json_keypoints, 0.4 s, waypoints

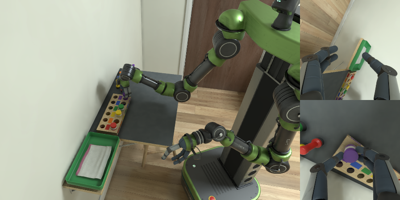R 563 -487 65, 0 0 -100, -21 98 0, 27, tips 0 -22 145, 12 21 147, -12 22 147. L 499 110 162, 71 0 -71, 71 0 71, 60, tips 0 39 145, 12 -38 146, -12 -38 147. Base. Camera 764 595 1045, -24 -68 -69, -95 33 0
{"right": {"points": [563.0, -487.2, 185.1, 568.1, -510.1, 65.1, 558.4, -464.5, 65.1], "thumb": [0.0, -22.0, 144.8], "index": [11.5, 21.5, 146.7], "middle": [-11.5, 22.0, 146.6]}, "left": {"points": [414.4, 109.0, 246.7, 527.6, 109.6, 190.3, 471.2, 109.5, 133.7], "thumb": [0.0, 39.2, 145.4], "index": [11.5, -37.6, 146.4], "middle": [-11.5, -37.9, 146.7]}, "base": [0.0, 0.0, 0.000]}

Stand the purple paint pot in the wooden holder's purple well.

{"right": {"points": [563.4, -487.2, 175.4, 567.2, -503.1, 55.5, 560.4, -471.7, 55.4], "thumb": [0.0, -11.9, 142.3], "index": [11.5, 13.0, 144.5], "middle": [-11.5, 13.5, 144.5]}, "left": {"points": [414.4, 109.1, 246.7, 527.6, 109.6, 190.3, 471.2, 109.5, 133.7], "thumb": [0.0, 39.4, 145.4], "index": [11.5, -38.0, 146.4], "middle": [-11.5, -38.2, 146.7]}}
